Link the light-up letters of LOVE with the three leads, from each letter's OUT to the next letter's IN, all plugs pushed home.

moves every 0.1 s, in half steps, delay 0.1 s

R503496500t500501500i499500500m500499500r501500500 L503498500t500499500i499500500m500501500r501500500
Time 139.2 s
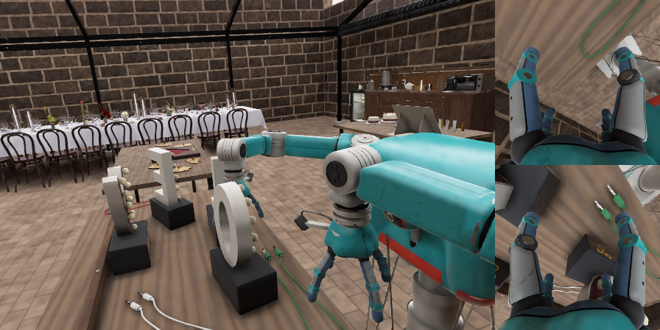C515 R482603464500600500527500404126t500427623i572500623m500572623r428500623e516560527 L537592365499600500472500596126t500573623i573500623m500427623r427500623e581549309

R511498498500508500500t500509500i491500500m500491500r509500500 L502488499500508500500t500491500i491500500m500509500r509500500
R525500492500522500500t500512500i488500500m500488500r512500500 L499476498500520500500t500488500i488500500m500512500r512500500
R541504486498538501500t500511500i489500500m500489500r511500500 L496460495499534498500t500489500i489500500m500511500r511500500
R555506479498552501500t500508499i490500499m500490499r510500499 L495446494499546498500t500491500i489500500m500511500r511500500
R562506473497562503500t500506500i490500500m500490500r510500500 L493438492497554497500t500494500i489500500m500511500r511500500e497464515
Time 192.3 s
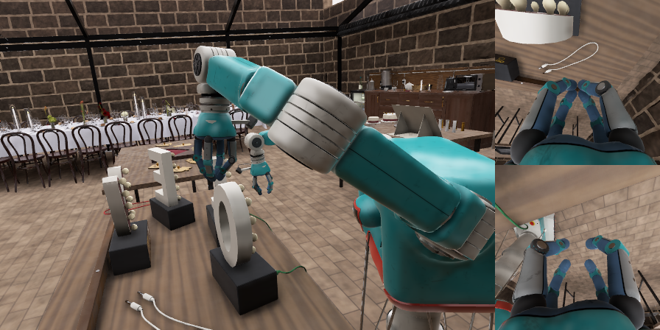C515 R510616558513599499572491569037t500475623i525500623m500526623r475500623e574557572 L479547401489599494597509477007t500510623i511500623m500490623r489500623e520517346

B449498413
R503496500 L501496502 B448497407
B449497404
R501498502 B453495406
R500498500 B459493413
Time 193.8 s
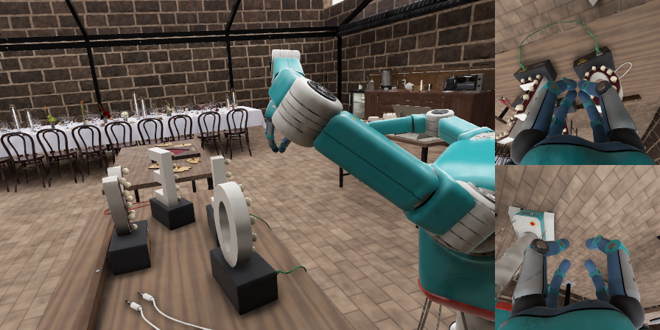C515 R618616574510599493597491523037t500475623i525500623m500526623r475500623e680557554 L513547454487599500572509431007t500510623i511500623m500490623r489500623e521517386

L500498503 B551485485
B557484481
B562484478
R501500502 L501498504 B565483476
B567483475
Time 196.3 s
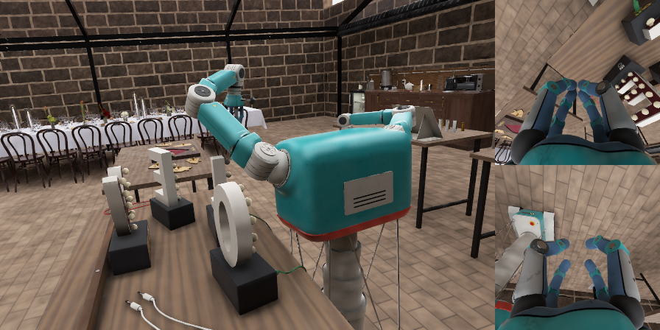C515 R623616649507599489597491479037t500475623i525500623m500525623r475500623e671557604 L477547585489599505536509407007t500510623i511500623m500490623r489500623e455517520

hold
B500500500
B500500503
B499500509
B500500517
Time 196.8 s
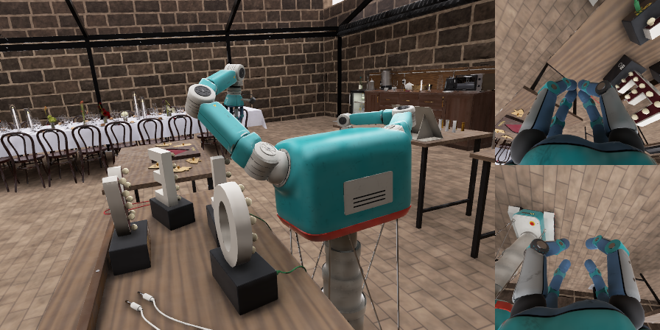C515 R623616650506599489597491479037t500475623i525500623m500525623r475500623e670557604 L476547586489599505536509407007t500510623i511500623m500490623r489500623e454517521

B501500527
R497498500 L499498498 B502501535
B504502541
B505504545
B506505550
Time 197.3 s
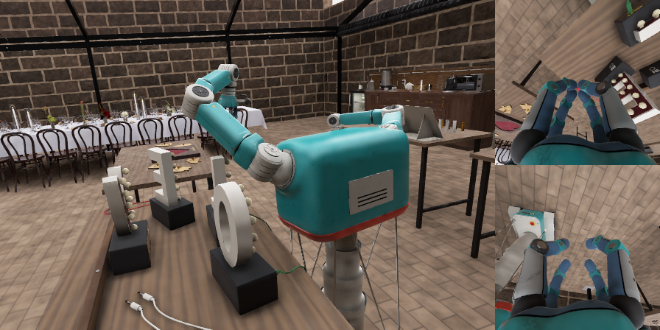C515 R608616655507599490599492489037t500475623i525500623m500525623r475500623e660557615 L469547577488599504545509411007t500510623i511500623m500490623r489500623e453517511

L499498498 B507507554
R497498500 B507509557
R497498500 B507511558
B508514560
B509516563
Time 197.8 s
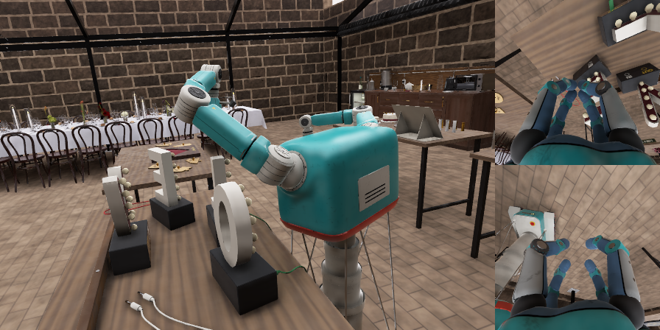C515 R571616664510599492599491512037t500475623i525500623m500525623r475500623e631557637 L454547556488599502564509424007t500510623i511500623m500490623r489500623e454518488

B510518565
R499498498 L499498498 B512521566
B513524564
B513526561
B512528561
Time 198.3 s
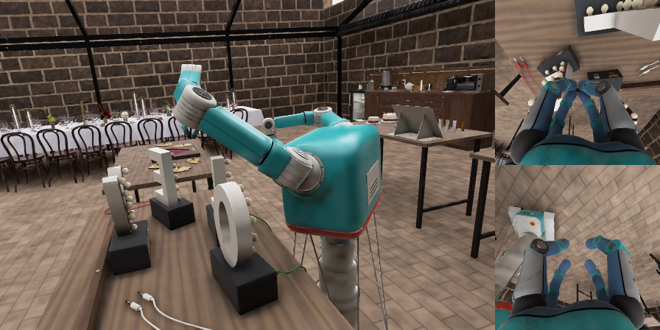C515 R514616662512599496589491545037t500475623i525500623m500525623r475500623e574557657 L440547520488599497586509449007t500510623i511500623m500490623r489500623e464518453

B512531559
B512534559
B511537558
B510539557
L502498499 B510542553
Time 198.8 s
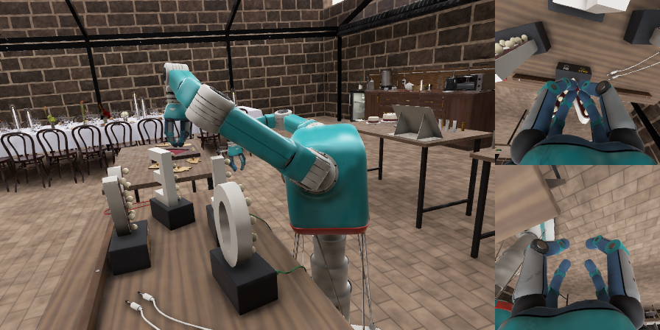C515 R469616647513599499574491567037t500475623i525500623m500525623r475500623e534557659 L436547490489599494596509475007t500510623i511500623m500490623r489500623e476518435

B509545549
R500498500 B508547547
B508549542
B507552536
B505554532
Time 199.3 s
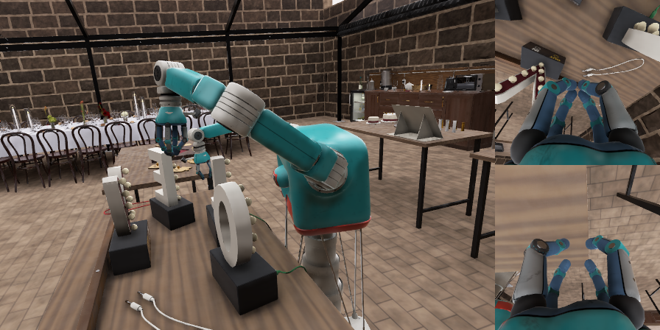C515 R431616621512599502553491584037t500475623i525500623m500525623r475500623e489557650 L440547461491599491600509501007t500510623i511500623m500490623r489500623e493518418

B504556527
B504558520
R501498502 B502560514
R501498502 B500561508
L504496502 B500563500
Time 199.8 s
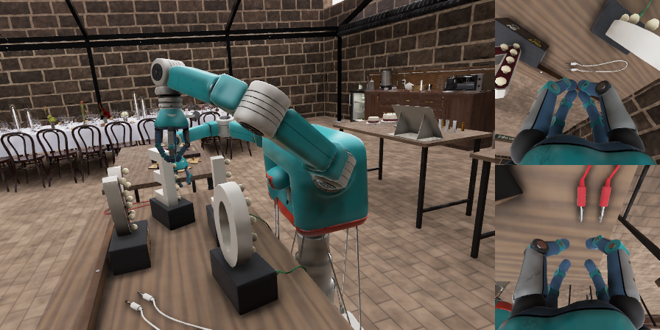C515 R409616599512599504538491592037t500475623i525500623m500525623r475500623e462557638 L446547443493599490598509518007t500510623i511500623m500490623r489500623e506518410

B499564492
B497565487
R504496505 L504496505
hold
hold
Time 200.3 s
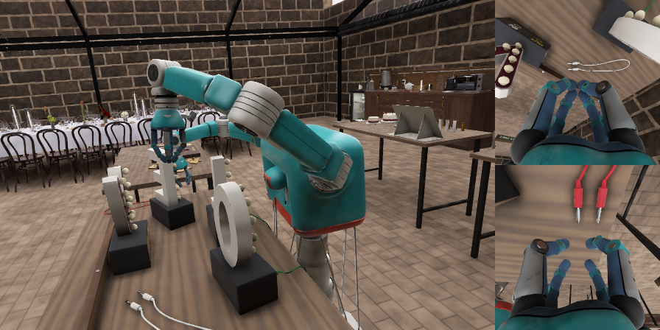C515 R410616603512599504541491591037t500475623i525500623m500525623r475500623e464557640 L443547447492599490598509515007t500510623i511500623m500490623r489500623e501518411

R499498493
hold
hold
R505496509
L507494505
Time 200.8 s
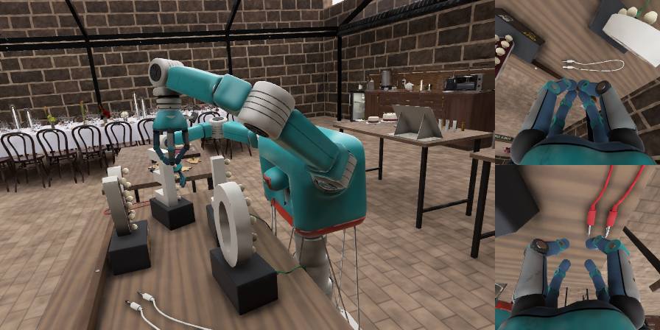C515 R409616601512599505539491591037t500475623i525500623m500525623r475500623e465557640 L443547444493599490598509517007t500510623i511500623m500490623r489500623e501518411

R502496493
R497498490
R490504501 L497500503 B500501484
R482510513500504500500 L490498516500504500500
R470520523500506500500 L485496531499506498500
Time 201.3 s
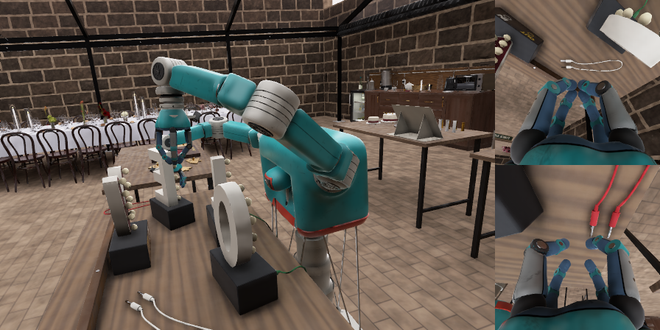C515 R406616596512599505537491593037t500475623i525500623m500525623r475500623e459558636 L445547441492599490598509519007t500510623i511500623m500490623r489500623e505517409

R436524478501500502500 L501494502500502500500
R422522449501494502500 L516498476501496502500
R435522458501494502500 L514498483
R464512483501496502500 L509496498500498500500
R488502495
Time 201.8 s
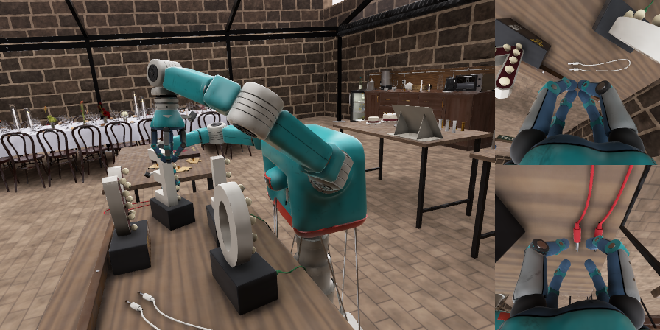C515 R394623596512599505539491591037t500475623i525500623m500525623r475500623e453564625 L443547445492599490598509515007t500510623i511500623m500490623r489500623e502518410

R500498500
hold
L501496502
R503496503500502500500 L503496503
hold
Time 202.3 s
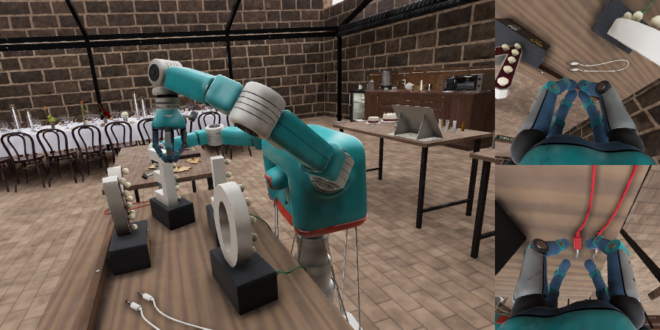C515 R393623595511599505538491592037t500475623i525500623m500525623r475500623e452565623 L444547445493599490598509516007t500510623i511500623m500490623r489500623e502518410

hold
hold
R503514500
R504532502498500501500 L501496502
R504538502
